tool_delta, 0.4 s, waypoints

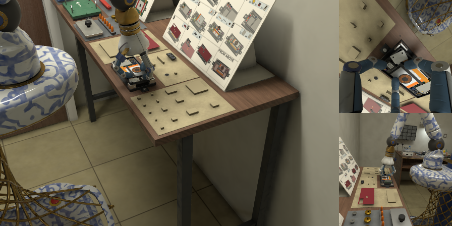R -100 608 1012, 11 99 2, -66 6 74, 41, tips 0 -29 132, 25 14 132, -25 14 132. Base. Camera 1436, -1 60 80, 100 2 0

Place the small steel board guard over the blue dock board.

R502498500t500501500i500500500m500500500 B500500500
